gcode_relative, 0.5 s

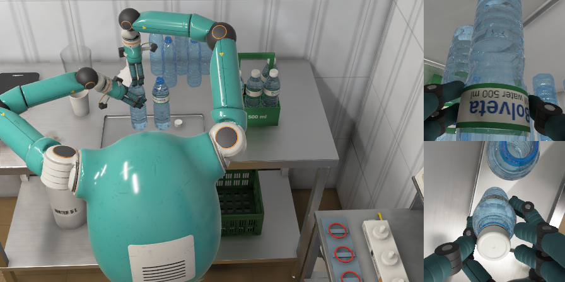R 456 -8 236, 1 1 -100, -99 -13 -1, 36, tips 0 -27 145, 12 26 146, -12 26 146. L 456 -6 150, 30 -66 -69, 91 42 -1, 51, tips 0 35 145, 12 -34 146, -12 -34 146. Base. Camera -1000 69 1384, 68 -17 -71, -21 -98 3

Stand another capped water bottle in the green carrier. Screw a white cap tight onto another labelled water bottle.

T1 G91 G1 X-0.4 Y-0.6 Z-0.1 A0.0 B0.1 C57.7 S36.3
T2 G91 G1 X0.0 Y0.0 Z0.0 A0.0 B0.0 C0.0 S36.8
